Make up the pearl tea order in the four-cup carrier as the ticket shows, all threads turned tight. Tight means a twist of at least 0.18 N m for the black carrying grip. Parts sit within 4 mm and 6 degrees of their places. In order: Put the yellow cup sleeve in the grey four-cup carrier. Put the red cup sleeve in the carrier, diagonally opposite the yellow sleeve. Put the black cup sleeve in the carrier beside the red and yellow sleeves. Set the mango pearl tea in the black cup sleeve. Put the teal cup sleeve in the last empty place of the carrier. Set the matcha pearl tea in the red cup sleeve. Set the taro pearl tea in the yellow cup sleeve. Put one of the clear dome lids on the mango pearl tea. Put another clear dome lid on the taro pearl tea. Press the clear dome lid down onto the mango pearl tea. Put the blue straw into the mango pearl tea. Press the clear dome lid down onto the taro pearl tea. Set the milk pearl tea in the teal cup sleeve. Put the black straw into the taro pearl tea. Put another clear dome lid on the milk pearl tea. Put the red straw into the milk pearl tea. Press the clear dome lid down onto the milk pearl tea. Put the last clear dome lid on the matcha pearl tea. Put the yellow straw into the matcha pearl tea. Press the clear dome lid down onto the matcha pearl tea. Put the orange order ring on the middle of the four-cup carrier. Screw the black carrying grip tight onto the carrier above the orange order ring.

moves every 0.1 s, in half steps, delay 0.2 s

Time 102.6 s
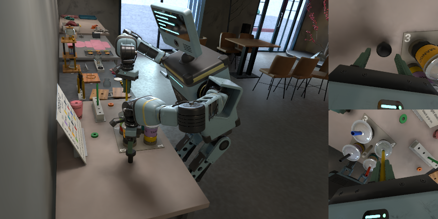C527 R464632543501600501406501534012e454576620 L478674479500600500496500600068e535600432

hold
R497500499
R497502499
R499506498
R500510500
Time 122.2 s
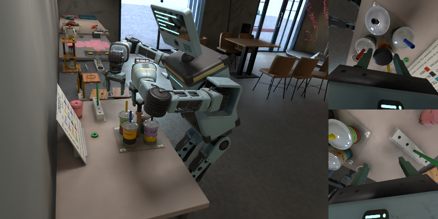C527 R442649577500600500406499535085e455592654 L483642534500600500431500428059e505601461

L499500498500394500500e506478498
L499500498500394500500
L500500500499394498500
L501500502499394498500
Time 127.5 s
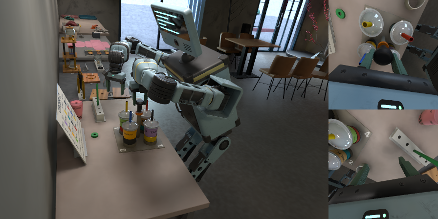C527 R442649577500600500406500535085e455591654 L482643534500600500599500517049e508588461

L501500497500606500500e495518498
L501500497501606502500
L501500497501606502500
L499498498500606500500e496518500
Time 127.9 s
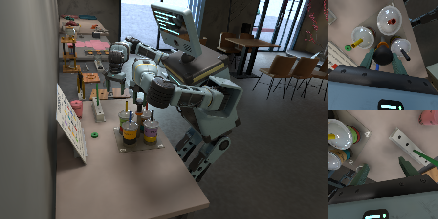C527 R442649577500600500406500535085e455592654 L482643534500600500581500442049e506593461

L499498498500606500500
L499498498501606502500e497516499
L499498498501606502500
L499498498501606502500e499510498
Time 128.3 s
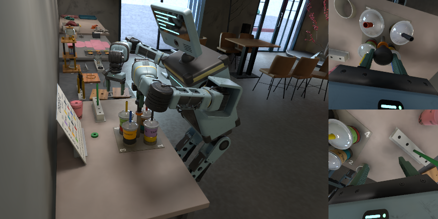C527 R442649577500600500406500535085e455592654 L482643534500600500516500401049e505597461

L499498498503606501500
L499498498503604501500
L499498498503592501500
L499500498500576500500e498508501
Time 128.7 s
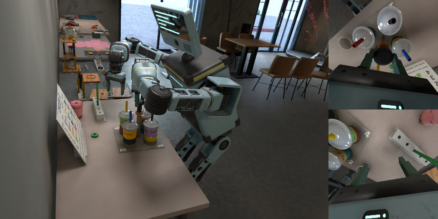C527 R442649577500600500406500535085e455591654 L482643534500600500435500424049e505600461

L499498498500546500500
hold
hold
hold
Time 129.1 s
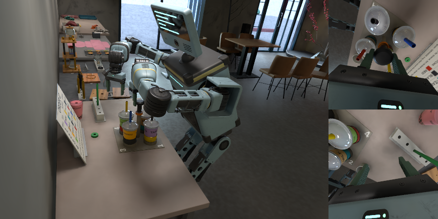C527 R442649577500600500406500535085e455591654 L482643534500600500417500445049e504602462

L500500500500498500510
hold
hold
L500500500
L500500500500484500500
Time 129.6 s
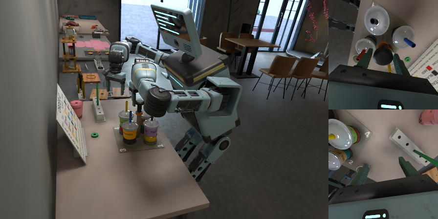C527 R442649577500600500406499535085e455591654 L482643534500600500417500444059e504602462

L500500500500454500500
L500500500500426500500
L500500500500408500500e504482498
L500500500499398498500
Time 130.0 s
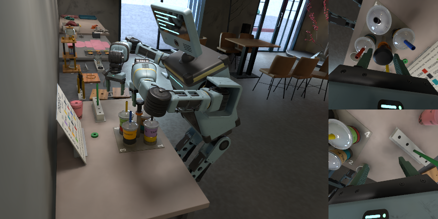C527 R442649577500600500406500535085e455591654 L482643534500600500432500427059e505601461

L500498500499394498500
L500500500500394500500e504484498
L500500500500394500500
L502500499499394498500
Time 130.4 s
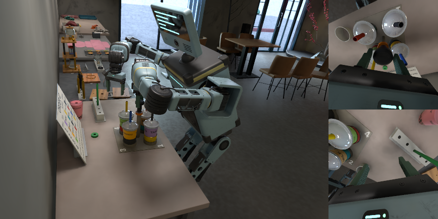C527 R442649577500600500406500535085e455592654 L482643534500600500500500400059e505597461

L500498500499394498500e505474502
L500500500500396500500
L500500500500394500500
L500502500499394498500
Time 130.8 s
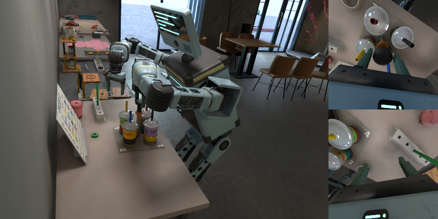C527 R442649577499600500406499535085e455591654 L482642534500600500578500437059e507592461

Re500502500 L500500500499394498500e505476502
L500500500499394498500
L500498500500394500500
L500498500500394500500e506476504
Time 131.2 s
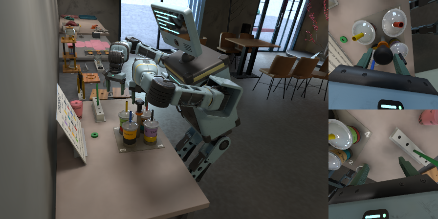C527 R442649577500600500406500535085e455592654 L483643534500600500599500511059e507589461

L500500500499394498500
L500500500499394498500
L500502500499394498500e507476506
L500500500500394500500
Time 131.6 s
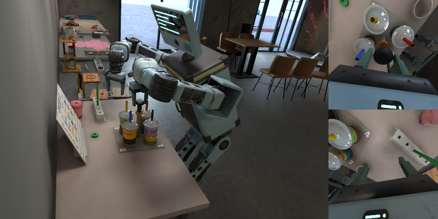C527 R443649577500600500406499535085e455591654 L482643534500600500570500572059e509584462

L500500500500394500500
L501498502500394500500e509470507
L500500500499394498500
L500500500499394498500
